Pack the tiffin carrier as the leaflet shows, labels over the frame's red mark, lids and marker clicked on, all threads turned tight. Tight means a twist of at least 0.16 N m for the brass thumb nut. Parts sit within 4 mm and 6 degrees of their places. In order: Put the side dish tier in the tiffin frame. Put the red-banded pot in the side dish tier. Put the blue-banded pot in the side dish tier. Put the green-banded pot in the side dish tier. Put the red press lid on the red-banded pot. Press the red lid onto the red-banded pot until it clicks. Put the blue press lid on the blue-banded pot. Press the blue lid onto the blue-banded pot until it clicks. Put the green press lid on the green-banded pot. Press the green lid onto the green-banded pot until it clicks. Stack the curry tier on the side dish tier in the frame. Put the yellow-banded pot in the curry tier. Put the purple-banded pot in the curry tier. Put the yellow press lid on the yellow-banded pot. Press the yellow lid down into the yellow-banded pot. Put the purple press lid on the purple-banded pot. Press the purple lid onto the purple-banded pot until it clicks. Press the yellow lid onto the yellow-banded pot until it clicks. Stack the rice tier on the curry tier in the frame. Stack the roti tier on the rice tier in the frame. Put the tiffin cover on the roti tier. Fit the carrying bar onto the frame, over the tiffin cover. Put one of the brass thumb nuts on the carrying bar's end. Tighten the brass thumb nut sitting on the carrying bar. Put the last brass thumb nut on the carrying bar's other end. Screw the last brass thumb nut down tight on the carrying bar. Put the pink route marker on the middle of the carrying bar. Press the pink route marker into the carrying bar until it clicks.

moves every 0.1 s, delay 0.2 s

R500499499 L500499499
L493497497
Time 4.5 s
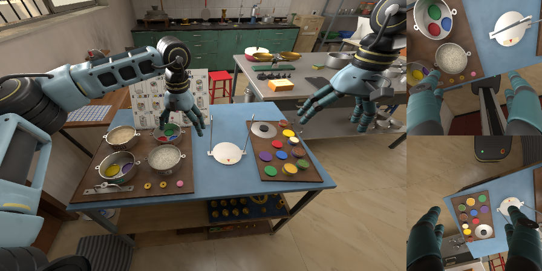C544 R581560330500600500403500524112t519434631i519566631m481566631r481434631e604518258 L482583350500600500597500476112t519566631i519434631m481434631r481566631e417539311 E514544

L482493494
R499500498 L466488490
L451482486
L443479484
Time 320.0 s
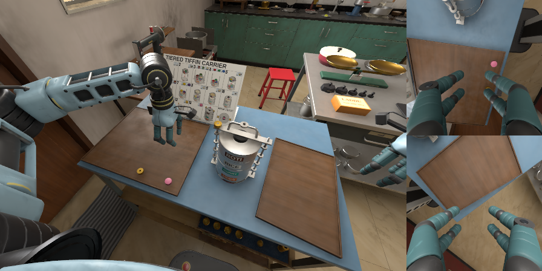C548 R610585299500600500585500552048t519468631i519532631m481533631r481468631e625543225 L470598337500600500481501402035t519525631i519475631m481474631r481526631e403548307 E516548

L446547487499481500500
L450543487500483501500
L460534490500486501500
L472524492500490501500
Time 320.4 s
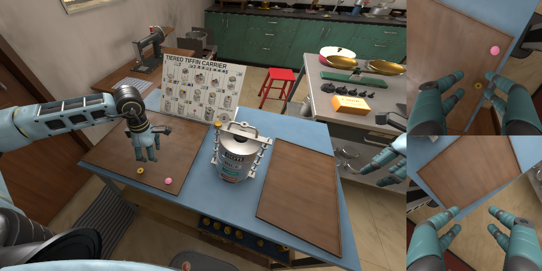C548 R610585300500600500585500552048t519468631i519532631m481533631r481468631e625543226 L451616333501600500505500400035t519526631i519475631m481474631r481526631e388553292 E516548

L485513496
L494506498500498500500
L498501499
hold
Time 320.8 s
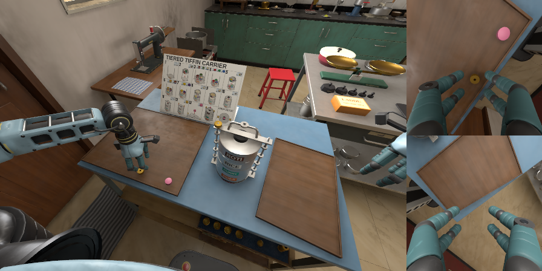C548 R610585300500600500585500552048t519468631i519532631m481533631r481468631e625543226 L442624331500600500516500401035t519526631i519475631m481474631r481526631e383554284 E516548

hold
L500499499
hold
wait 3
L501500499
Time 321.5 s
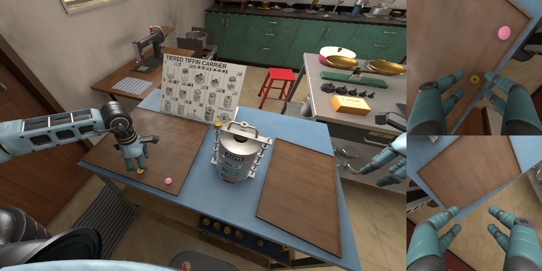C548 R610585300500600500585500552048t519468631i519532631m481533631r481468631e625543226 L441624331500600500516500401035t519526631i519475631m481474631r481526631e383553283 E516548

hold
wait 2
L500510499
L500520498
L500527498
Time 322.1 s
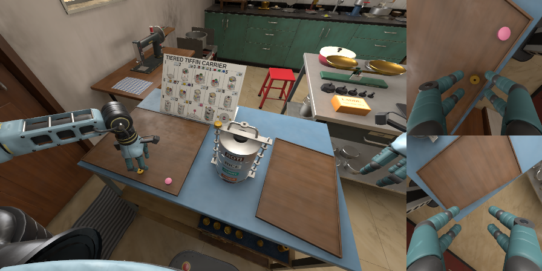C548 R610585300500600500585500552048t519468631i519532631m481533631r481468631e625543226 L442624331500600500516500401035t519526631i519475631m481474631r481526631e383554284 E516548

L500527498
L501524498
L500520499
L500513498
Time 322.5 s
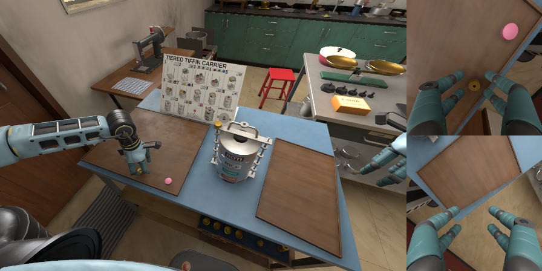C548 R610585300500600500585500552048t519468631i519532631m481533631r481468631e625543226 L442632330500600499516499401035t519526631i519475631m481474631r481526631e384555285 E516548

hold
hold
hold
Lt500495500i500505500m500505500r500495500
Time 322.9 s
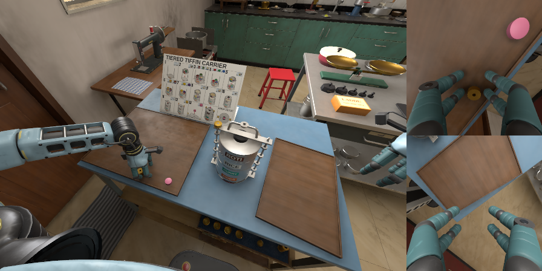C548 R610585300500600500585500552048t519468631i519532631m481533631r481468631e625543226 L442638330500600499516499401035t519526631i519475631m481474631r481526631e385557286 E516548

L500500500
Lt500495500i500505500m500505500r500495500
Lt500495500i500505500m500505500r500495500
Lt500495500i500505500m500505500r500495500
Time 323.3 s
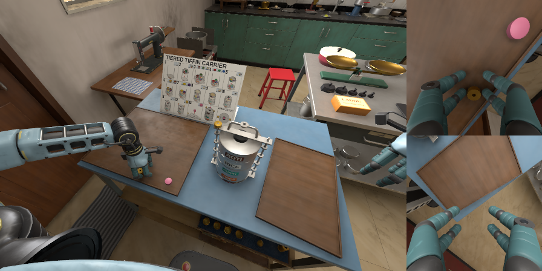C548 R610585300500600500585500552048t519468631i519532631m481533631r481468631e625543226 L442638330500600500516500401028t519522631i519478631m481477631r481523631e385557286 E516548

Lt500495500i500505500m500506500r500495500
Lt500495500i500505500m500503500r500499500
Lt500495500i500505500m500501499
Lt500495500i500505500m500501499r500500499
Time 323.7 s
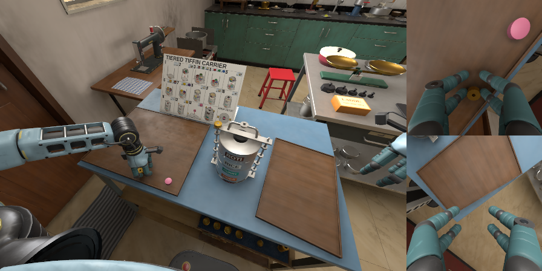C548 R610585300500600500585500552048t519468631i519532631m481533631r481468631e625543226 L442638330500600500516500401015t519515631i519484631m481480632r481519632e385557286 E516548

Lt500499500i500501500m500505499r500496499
Lt500497498i500505497m500510497r500491497
Lt500494496i500510495m500516495r500485495
Lt500491496i500513494m500519493r500482493
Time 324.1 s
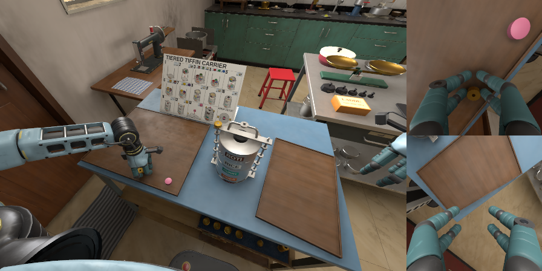C548 R610585300500600500585500552048t519468631i519532631m481533631r481468631e625543226 L442638330500600500516500401006t519511631i519488631m481480631r481519631e385557286 E516548

Lt500494497
hold
Li500507497
L499495499
L499489499t500497499i500506497m500517494r500484494
L503476499t500503501i500496501m500507498r500494498
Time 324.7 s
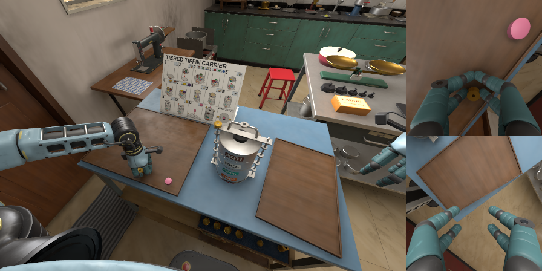C548 R610585300500600500585500552048t519468631i519532631m481533631r481468631e625543226 L442638330500600500516500401000t519506628i519494628m481481631r481517631e385557286 E516548

L509463498t500504502i500495502m500506499r500495499
L523454499t500503501m500506498e505491511
L538453498500499500500t500499500i500502500m500510497r500490497
L551452498t500494497i500509496m500517494r500484494
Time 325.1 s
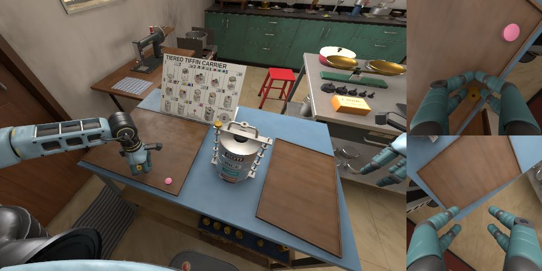C548 R610585300500600500585500552048t519468631i519532631m481533631r481468631e625543226 L443631330500600500516500401000t519509629i519492629m481481631r481517631e384555285 E516548

L558453497t500493497i500511495m500518493r500482493
L560452497m500518493
L560452496t500499500i500501500m500512496r500489496
Re500500500 L560452496t500503501i500496501m500505498r500495498e547483540
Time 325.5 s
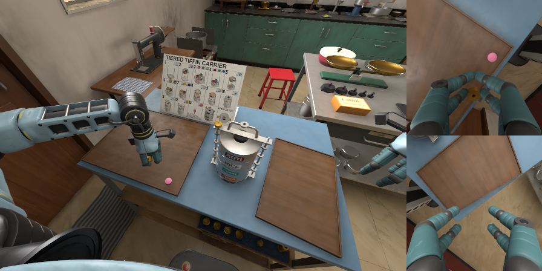C548 R610585300500600500585500552048t519468631i519532631m481533631r481468631e625543226 L456616330500600500517500401000t519507629i519494628m481482631r481517631e390553295 E516548

L560452496500499500500t500503501i500495501
L560452497t500502501i500497501m500506498r500493498
L560452496t500497499i500505498m500513496r500487495
L559452496t500493497i500511495m500518493r500482493
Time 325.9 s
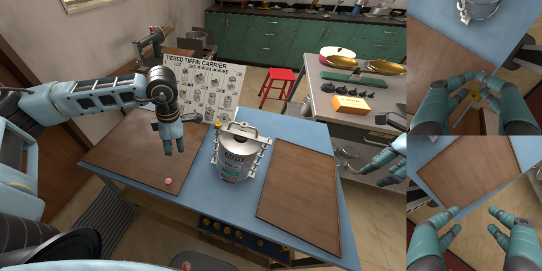C548 R610585300500600500585500552048t519468631i519532631m481533631r481468631e625543225 L477599329500600500517500401000t519508629i519493629m481482631r481518631e406548309 E516548

L559452496
L558454496t500496498i500506497m500516494r500484494
L556456496500499499500t500503501i500496502m500506498r500494498e558470502
L555465496i500495502m500505498r500495498e556468496
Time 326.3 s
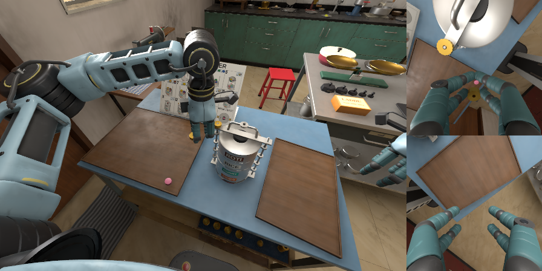C548 R610586299500600500585500552048t519468631i519532631m481533631r481468631e625543225 L501580328499600500518500402000t519507628i519495627m481482631r481517631e427540317 E516548

L555477497t500503501e556474492
L559488497t500499500i500502499m500510497r500490497
L563495497t500494498i500509496m500516494r500484494
L558499498t500493497i500511495m500518493r500482493
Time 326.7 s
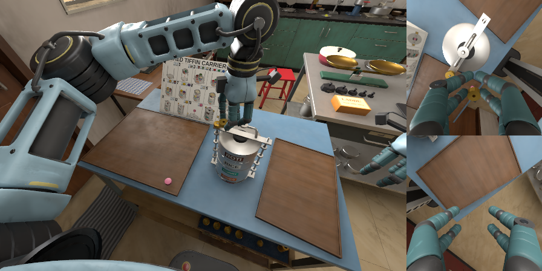C548 R610586299500600500585500552048t519468631i519532631m481533631r481468631e625543225 L521568327499600499519499402002t519509629i519491629m481481631r481518631e447529317 E516548

L546500498
L528500499t500499500i500501500m500511497r500489497
Lt500503502i500496502m500505499r500495499
Lt500504502i500495502
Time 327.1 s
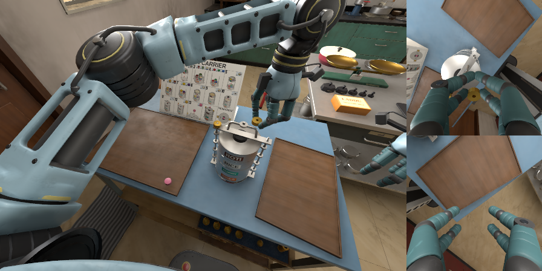C548 R610585299500600500585500552048t519468631i519532631m481533631r481468631e624543225 L541566326499600499519499402000t519507628i519495628m481482631r481517631e468528311 E516548

L498500500t500502500i500497501m500506498r500493498
Lt500496498i500505498m500513496r500487495
Lt500492496i500511495m500518493r500482492
Lr500482493
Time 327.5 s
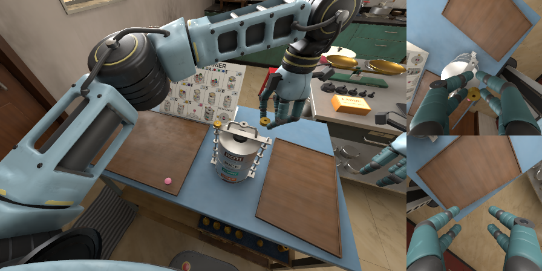C548 R610585300500600500585500552048t519468631i519532631m481533631r481468631e625543226 L545566326500600499519499402003t519510630i519491629m481481631r481518632e472528310 E516548

Lt500496499i500506497m500516494r500484494
Lt500503501i500496501m500506498r500494498
Lt500504501i500495501r500495498
L497499500i500496501m500506498
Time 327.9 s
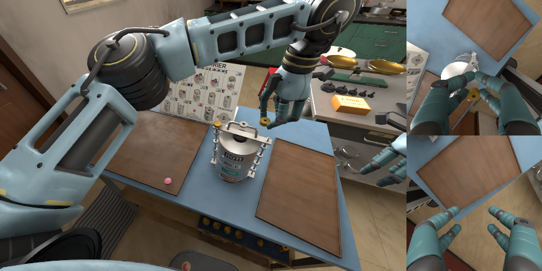C548 R610585300500600500585500552048t519468631i519532631m481533631r481468631e625543225 L545566326500600500519500402000t519507629i519494628m481482631r481517631e471528310 E516548

Lt500499500i500501500m500510497r500491497
Lt500494498i500509497m500516494r500484494
L498499499t500493497i500511495m500518493r500482493
Li500509496
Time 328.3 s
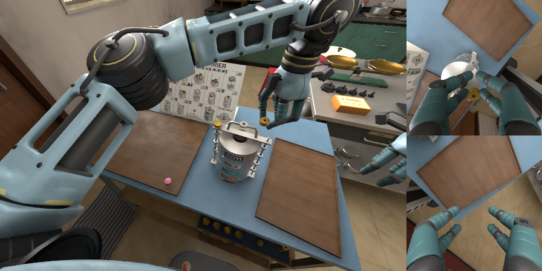C548 R610585300500600500585500552048t519468631i519532631m481533631r481468631e625543225 L545566326500600500519500402001t519509629i519491629m481482631r481517631e471528310 E516548

Lt500499500i500501499m500511496r500489496
Lt500503502i500496502m500505499r500495499
Lt500504502i500495502
Lt500502500i500497501m500506498
Lt500499499i500502499m500509497r500491497
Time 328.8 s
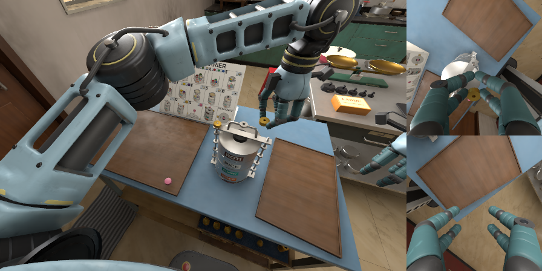C548 R610585300500600500585500552048t519468631i519532631m481533631r481468631e625543225 L545566326500600500519500402000t519508630i519492629m481482631r481517631e471528310 E516548

L499500499t500494497i500508496m500515494r500485494
L508506501t500493497i500511495m500518493r500482493
L518514503i500508496
L524523504t500501501i500499501m500509497r500491497
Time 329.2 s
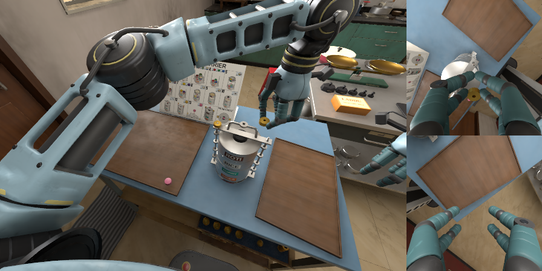C548 R610585300500600500585500552048t519468631i519532631m481533631r481468631e625543225 L545566326500600500519500402000t519507628i519494628m481482631r481517631e471528310 E516548

L522530503t500503502i500496502m500505499r500495499
L514531502i500496502
L506529501t500501500i500499500m500507497r500492497
L500522500t500496498i500506497m500514495r500486495
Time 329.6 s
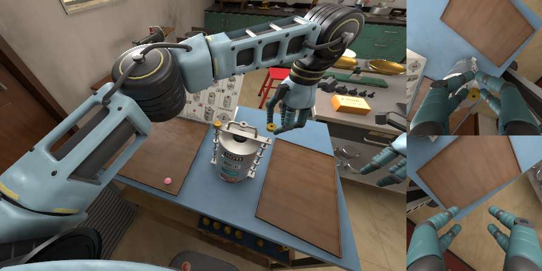C548 R610585300500600500585500552048t519468631i519532631m481533631r481468631e624543225 L552573327500600499519499402000t519508629i519493628m481482631r481517631e479531307 E516548

L498515499t500493497i500510495m500518493r500482493
hold
L499503498t500497499i500504499m500514495r500486495
Lt500503501i500496502m500505498r500495498
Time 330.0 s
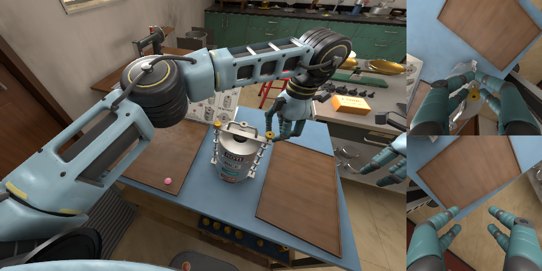C548 R610585299500600500585500552048t519468631i519532631m481533631r481468631e625543225 L554582328500600500519500402000t519507629i519494628m481483631r481517631e480535308 E516548

Lt500504501i500495501
Lt500503501i500497501
Lt500498499i500503498m500511496r500489496
L498502499t500493497i500510496m500517494r500483493
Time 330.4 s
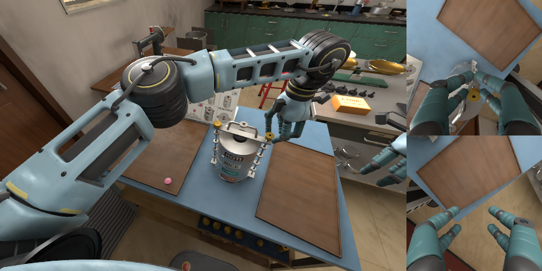C548 R610585299500600500585500552048t519468631i519532631m481533631r481468631e625543225 L554583327500600500519500402002t519509630i519491629m481482631r481517631e480536308 E516548

L498506499t500493497i500510496m500518494r500483493
L499506498500508500500t500496499i500506498m500515495r500485495
L499504495500519500500t500503502i500496502m500505499r500495499
L499501493500527500500
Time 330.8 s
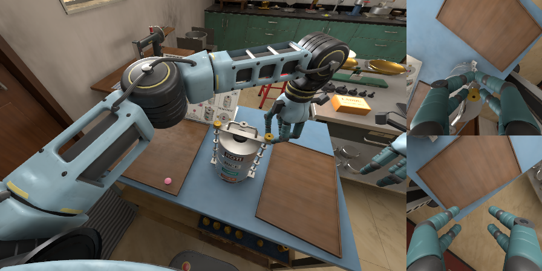C548 R610585300500600500585500552048t519468631i519532631m481533631r481468631e625543225 L554584328500600500518500402000t519507628i519495628m481483631r481516631e479536308 E516548

L498500492500530500500
L497500493500531500500t500498499i500502499m500510497r500490497
L497500493500531500500t500494497i500509496m500517494r500484494
L497500495500523500500t500493496i500510495m500518493r500483493
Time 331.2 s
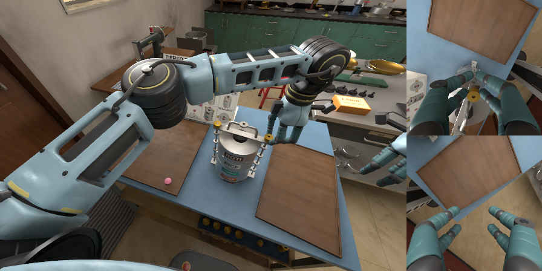C548 R610585299500600500585500552048t519468631i519532631m481533631r481468631e625543225 L554585326500600500487500401002t519509630i519491629m481481631r481517631e479537308 E516548

Li500508496
Lt500501500i500501500m500510496r500491496
L498500499t500504502i500495502m500505499r500496499
Lm500505498r500495498
